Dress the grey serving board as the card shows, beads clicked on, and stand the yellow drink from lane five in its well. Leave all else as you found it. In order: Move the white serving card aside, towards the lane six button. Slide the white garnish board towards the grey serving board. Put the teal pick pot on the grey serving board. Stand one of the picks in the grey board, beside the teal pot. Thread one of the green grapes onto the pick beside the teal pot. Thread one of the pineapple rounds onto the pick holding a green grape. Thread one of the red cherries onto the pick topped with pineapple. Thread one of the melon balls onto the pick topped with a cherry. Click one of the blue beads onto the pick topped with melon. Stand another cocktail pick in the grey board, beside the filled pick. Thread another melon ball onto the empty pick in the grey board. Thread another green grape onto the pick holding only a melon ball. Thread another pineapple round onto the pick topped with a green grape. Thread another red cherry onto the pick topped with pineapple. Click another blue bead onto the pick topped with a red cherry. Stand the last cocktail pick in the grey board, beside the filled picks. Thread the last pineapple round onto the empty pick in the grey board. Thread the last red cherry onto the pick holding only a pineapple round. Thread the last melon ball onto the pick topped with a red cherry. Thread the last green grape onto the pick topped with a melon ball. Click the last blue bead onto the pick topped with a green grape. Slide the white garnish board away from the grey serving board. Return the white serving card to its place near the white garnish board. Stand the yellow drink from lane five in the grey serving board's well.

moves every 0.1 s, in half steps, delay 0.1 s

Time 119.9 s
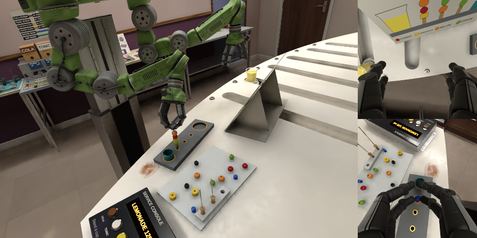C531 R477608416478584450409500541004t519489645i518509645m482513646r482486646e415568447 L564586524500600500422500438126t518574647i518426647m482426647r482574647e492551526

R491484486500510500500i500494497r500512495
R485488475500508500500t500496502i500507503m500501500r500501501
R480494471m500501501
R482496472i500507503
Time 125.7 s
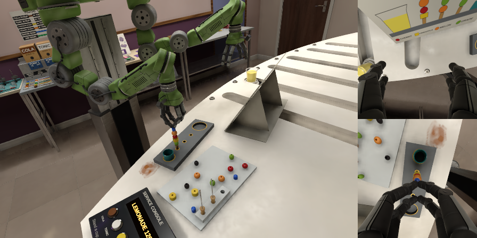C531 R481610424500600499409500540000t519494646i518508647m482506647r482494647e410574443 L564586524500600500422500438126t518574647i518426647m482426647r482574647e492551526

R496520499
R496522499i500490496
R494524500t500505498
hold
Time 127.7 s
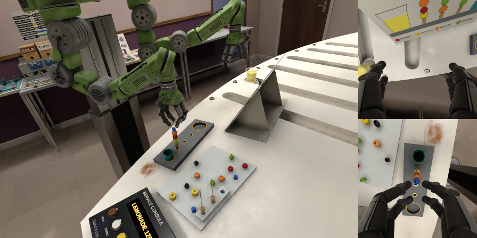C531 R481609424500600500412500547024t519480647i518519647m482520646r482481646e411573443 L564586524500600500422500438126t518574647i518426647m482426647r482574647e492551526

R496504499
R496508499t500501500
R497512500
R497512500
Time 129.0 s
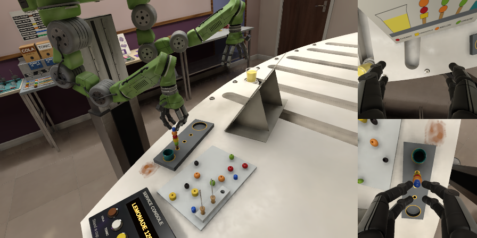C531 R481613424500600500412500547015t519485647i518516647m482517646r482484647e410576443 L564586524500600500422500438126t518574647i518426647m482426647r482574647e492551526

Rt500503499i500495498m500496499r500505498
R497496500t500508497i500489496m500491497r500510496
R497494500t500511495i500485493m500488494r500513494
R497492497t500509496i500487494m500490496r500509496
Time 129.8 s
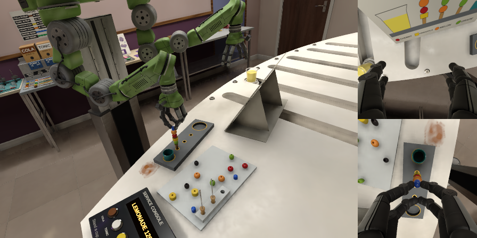C531 R481611424500600500412500547010t519487646i518513646m482507643r482494643e411575443 L564586524500600500422500438126t518574647i518426647m482426647r482574647e492551526

R497498500t500507497i500490496m500498499r500502499
Rt500506498i500491497m500499500r500501500
R497502500500502500500i500492497m500500501r500500501
R497506500t500505498
R497506500t500505498i500493497m500501500r500499500
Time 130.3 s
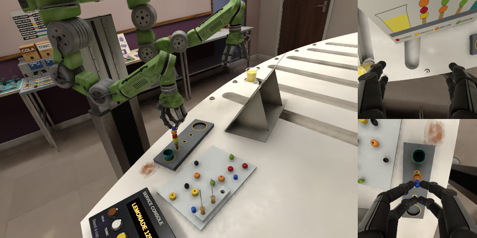C531 R481612424500600500412500547010t519487646i518513647m482508645r482493644e411575443 L564586524500600500422500438126t518574647i518426647m482426647r482574647e492551526

R499504499t500504499i500495498m500502500r500498500
Rt500503499i500496499m500503501r500497501
Ri500496499m500503501r500497501
hold
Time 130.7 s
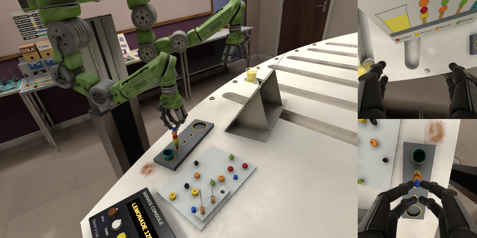C531 R481613424500600500412500547011t519487647i518514647m482511645r482490645e411576443 L564586524500600500422500438126t518574647i518426647m482426647r482574647e492551526

hold
Rt500502499i500498499
Rt500499500i500499500m500499500r500501500
R497496500i500501500m500501500r500499500
R497494500t500498500i500502500
R497488500t500498500i500503500m500503500r500497500
R497482497t500497500i500504500m500504500r500496500
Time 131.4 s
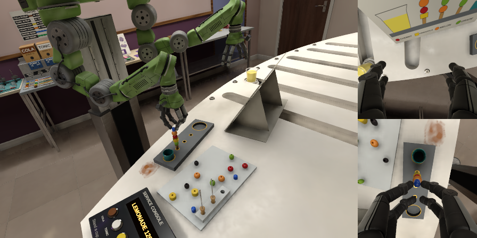C531 R481611424500600500412500547015t519484647i518516647m482512645r482489645e411575443 L564586524500600500422500438126t518574647i518426647m482426647r482574647e492551526

R503468481496498502500t500494500i500506500m500507501r500492501
R511462461492498503500m500507501r500492501
R524470430486498506500t500497500
R531486404481498509500r500496501
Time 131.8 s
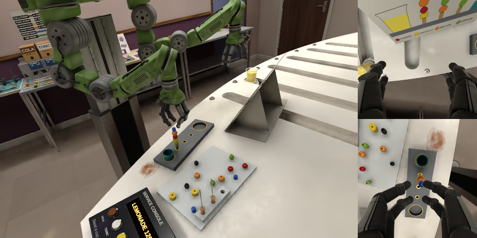C531 R483606418498600496411500546026t519479647i518521647m482519646r482482646e413571442 L564586524500600500422500438126t518574647i518426647m482426647r482574647e492551526

R535494391478496509500
R537496390478496509500
R537496390476496508500
R537496390475496510500m500501500
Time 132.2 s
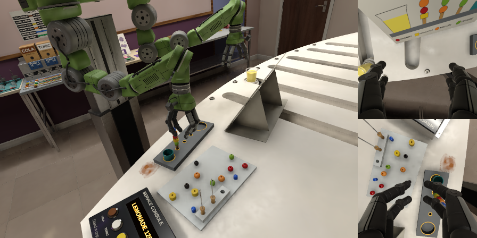C531 R490605396491598482410499544027t519479647i518522647m482520646r482479647e426566435 L564586524500600500422500438126t518574647i518426647m482426647r482574647e492551526

R535496391475496510500
R537496390476496508500
R537496390476496508500
R538496391476496508500
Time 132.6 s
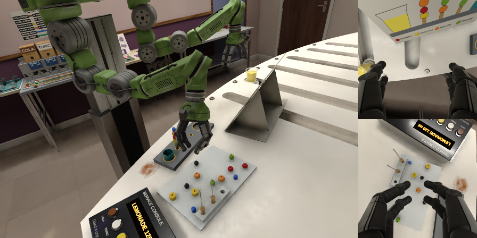C531 R499604370483592465409499542027t519479647i518522647m482521646r482479647e442563425 L564586524500600500422500438126t518574647i518426647m482426647r482574647e492551526

R537498395475496507500
R531500404476494505500
R523510428483496504500
R514516456490498502500
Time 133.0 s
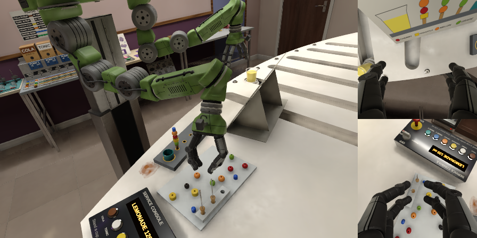C531 R505604351479586453408499540027t519479647i518522647m482521646r482479647e450560418 L564586524500600500422500438126t518574647i518426647m482426647r482574647e492551526

R505514480494498500500
hold
hold
hold
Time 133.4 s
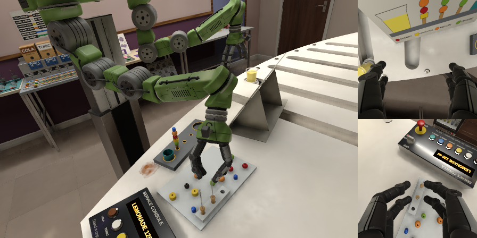C531 R507606347478584451408499539027t519479647i518522647m482521646r482479647e453559416 L564586524500600500422500438126t518574647i518426647m482426647r482574647e492551526

R497520500499500499500
R497546500
R496574502
R497586500
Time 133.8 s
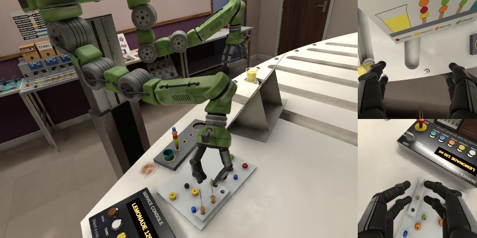C531 R507612347478584450408500540027t519479647i518522647m482521646r482479647e453561416 L564586524500600500422500438126t518574647i518426647m482426647r482574647e492551526

R497586500
R496578502
R496558502
R496542502
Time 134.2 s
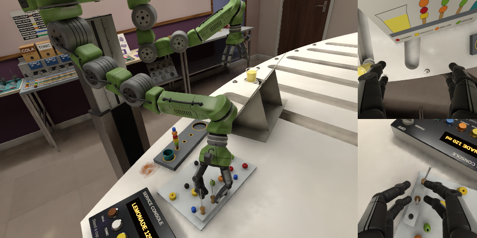C531 R507631347478584450408499540027t519479647i518522647m482521646r482479647e453566416 L564586524500600500422500438126t518574647i518426647m482426647r482574647e492551526

R497518500
hold
R497498500
hold
Rt500504500i500496500m500498500r500503500
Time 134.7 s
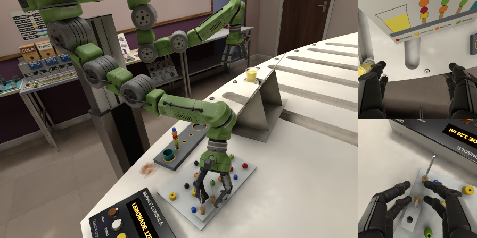C531 R507634347479584450408500539027t519479647i518522647m482521646r482479647e453567415 L564586524500600500422500438126t518574647i518426647m482426647r482574647e492551526

R496500502t500506500i500494500m500492500r500505500
Ri500494500m500491500r500505500
Rt500506500i500494500m500495500r500505500
R497500500i500495500m500496500r500505500
Rt500506497i500490496m500492497r500509497
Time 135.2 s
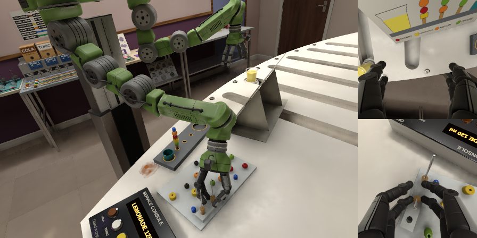C531 R507634347479584450408500539015t519485647i518516647m482514646r482484647e453567416 L564586524500600500422500438126t518574647i518426647m482426647r482574647e492551526

Rt500501500i500498499m500498500r500502500
Rr500502500
R497492500
R496474502i500501501
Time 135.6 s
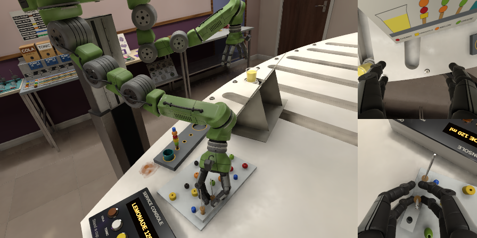C531 R507634347479584450408500539007t519488647i518511646m482513647r482487647e453567416 L564586524500600500422500438126t518574647i518426647m482426647r482574647e492551526

R496452504m500498500
R495440526
R495440553m500497500r500503500
R492462585r500503499
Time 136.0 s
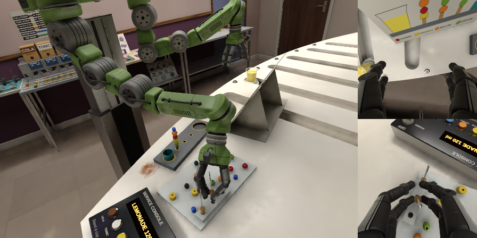C531 R507626349479584450408501539008t519488647i518512647m482513647r482487647e452567417 L564586524500600500422500438126t518574647i518426647m482426647r482574647e492551526

R490484605m500497499
R489498615
R491500616m500496498r500503499
R491502616
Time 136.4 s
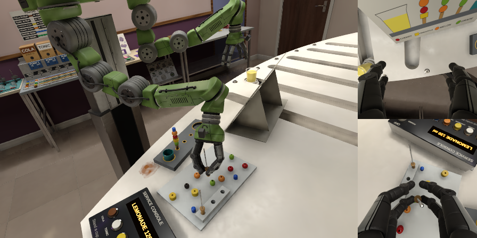C531 R506621369480584450408501539008t519488647i518511647m482513647r482488647e446572428 L564586524500600500422500438126t518574647i518426647m482426647r482574647e492551526

R491502616501502501500
R492500615501504501500
R491500616r500504498
R486502615
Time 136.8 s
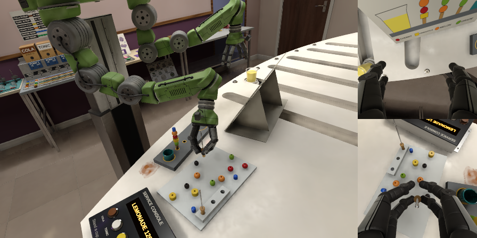C531 R504621393479584450408501540008t519488647i518511647m482512647r482488647e441574439 L564586524500600500422500438126t518574647i518426647m482426647r482574647e492551526

R481506613m500496498
R466514596
R448522580
R433526564r500504499
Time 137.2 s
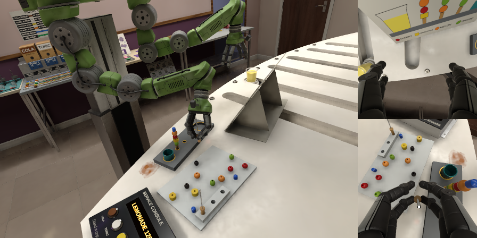C531 R499623417479584450408501540008t519488647i518511647m482512647r482488647e434576448 L564586524500600500422500438126t518574647i518426647m482426647r482574647e492551526

R430528550
R439526536m500495499r500505499
R454518526r500505498
R474510514
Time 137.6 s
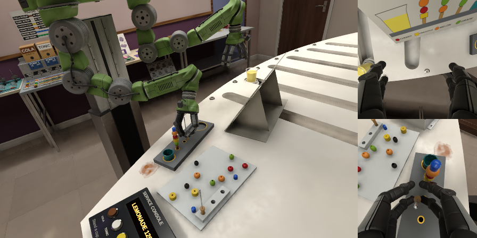C531 R487628427479584450408501540008t519488647i518511647m482512647r482488647e423579450 L564586524500600500422500438126t518574647i518426647m482426647r482574647e492551526

Rm500495498r500505498
hold
hold
hold
